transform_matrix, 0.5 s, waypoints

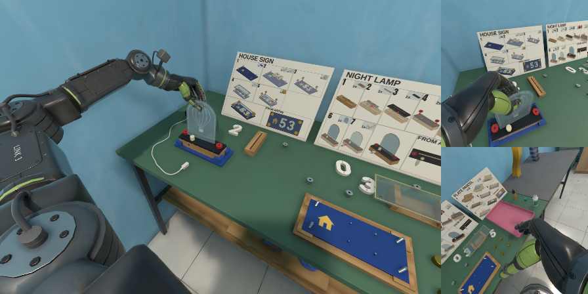R 322 -363 1107, 55 52 -65, 47 -84 -27, 96, tips 15 -12 123, 21 106 124, 4 106 125, -13 107 122, -28 104 102. L 497 471 976, 11 -57 -82, -99 -9 -7, 0, tips 16 -39 124, 23 -55 125, 3 -51 124, -10 -43 56, -22 -41 51. Base. Head 39 41. Camera 85 54 1305, 59 47 -66, 63 -78 0
right matrix: 0.690 0.465 0.555 0.322 0.151 -0.842 0.518 -0.363 0.708 -0.273 -0.651 1.107; gripper: 0.096; thumb: 0.015 -0.012 0.123; index: 0.021 0.106 0.124; middle: 0.004 0.106 0.125; ring: -0.013 0.107 0.122; little: -0.028 0.104 0.102
left matrix: 0.035 -0.994 0.105 0.497 -0.817 -0.089 -0.569 0.471 0.575 -0.066 -0.815 0.976; gripper: 0.000; thumb: 0.016 -0.039 0.124; index: 0.023 -0.055 0.125; middle: 0.003 -0.051 0.124; ring: -0.010 -0.043 0.056; little: -0.022 -0.041 0.051
base: 0.000 0.000 0.000
head: 0.678 0.721

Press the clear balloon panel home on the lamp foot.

right matrix: 0.690 0.465 0.554 0.322 0.151 -0.842 0.519 -0.363 0.708 -0.274 -0.651 1.107
left matrix: 0.013 -0.994 0.109 0.497 -0.823 -0.073 -0.563 0.471 0.568 -0.082 -0.819 0.972; thumb: 0.017 -0.058 0.116; index: 0.021 -0.044 0.121; middle: 0.005 -0.042 0.120; ring: -0.010 -0.043 0.055; little: -0.021 -0.041 0.051
